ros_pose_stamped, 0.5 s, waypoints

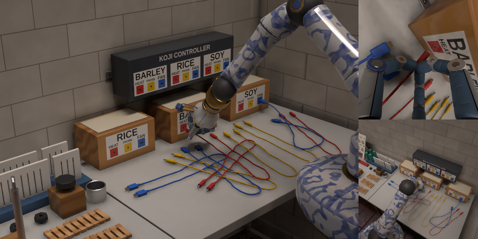R 678 48 845, 62 -6 -78, 31 -89 32, 1, tips 0 -10 133, 5 2 130, -7 7 133. Base. Camera -500 1107 1548, 70 -60 -38, -65 -76 -1
pose: {position: {x: 0.6785, y: 0.0478, z: 0.8448}, orientation: {x: 0.921, y: 0.205, z: 0.315, w: 0.104}}
gripper: {position: 0.0010}
thumb: {thumb_x: 0.0000, thumb_y: -0.0100, thumb_z: 0.1332}
index: {index_x: 0.0047, index_y: 0.0024, index_z: 0.1303}
middle: {middle_x: -0.0074, middle_y: 0.0070, middle_z: 0.1326}
base: {forward: 0.0000, left: 0.0000, turn_left: 0.000}

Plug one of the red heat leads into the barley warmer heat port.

pose: {position: {x: 0.6910, y: 0.0441, z: 0.8462}, orientation: {x: 0.921, y: 0.189, z: 0.324, w: 0.103}}
gripper: {position: 0.0000}
thumb: {thumb_x: 0.0000, thumb_y: -0.0030, thumb_z: 0.1281}
index: {index_x: -0.0009, index_y: -0.0003, index_z: 0.1258}
middle: {middle_x: 0.0009, middle_y: -0.0007, middle_z: 0.1254}
base: {forward: 0.0001, left: -0.0001, turn_left: 0.000}
